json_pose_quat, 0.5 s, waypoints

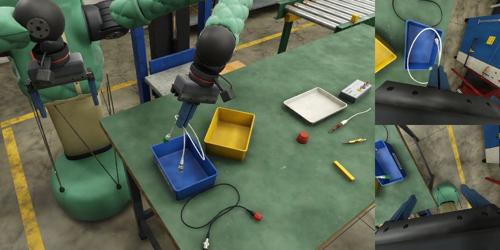R 641 31 259, 0 0 -100, 0 -100 0, 110. L 746 281 203, 3 -41 -91, 7 -91 41, 2. Camera 1247 74 680, -68 30 -67, 40 92 0
{"right": {"position": [0.641, 0.031, 0.259], "rotation": [0.001, 1.000, 0.000, -0.001], "gripper": 0.110}, "left": {"position": [0.746, 0.281, 0.203], "rotation": [0.211, 0.977, 0.040, 0.009], "gripper": 0.002}}

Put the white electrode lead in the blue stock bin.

{"right": {"position": [0.640, 0.031, 0.260]}, "left": {"position": [0.743, 0.272, 0.203], "rotation": [0.218, 0.976, 0.029, 0.005], "gripper": 0.000}}
